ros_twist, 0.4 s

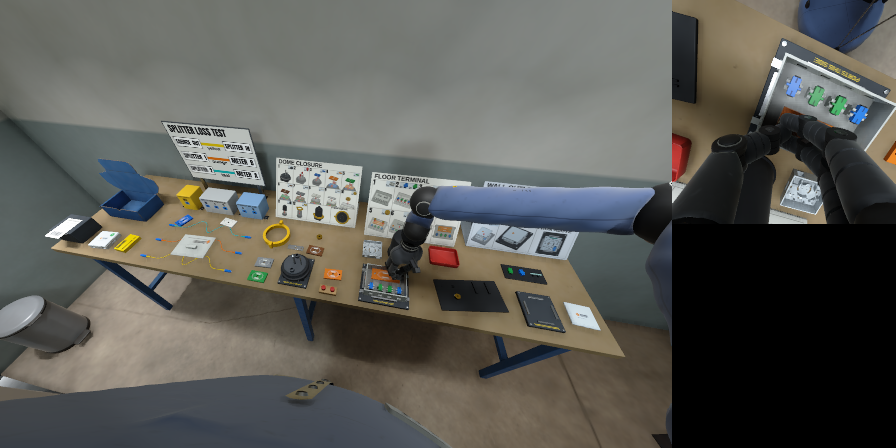R 638 -67 69, 0 0 -100, -45 89 0, 0, tips 0 -2 173, 15 4 175, -15 5 177. Base. Camera 133 20 850, 64 22 -74, 32 -95 0

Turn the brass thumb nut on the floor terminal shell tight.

twist: {linear: {x: -0.007, y: 0.001, z: 0.000}, angular: {x: -0.01, y: 0.00, z: -1.79}}
gripper: {position: 0.000}
thumb: {thumb_x: 0.000, thumb_y: 0.000, thumb_z: 0.000}
index: {index_x: 0.000, index_y: 0.000, index_z: 0.000}
middle: {middle_x: 0.000, middle_y: 0.000, middle_z: 0.000}
cmd_vel: {linear: {x: 0.000, y: 0.000}, angular: {z: 0.000}}
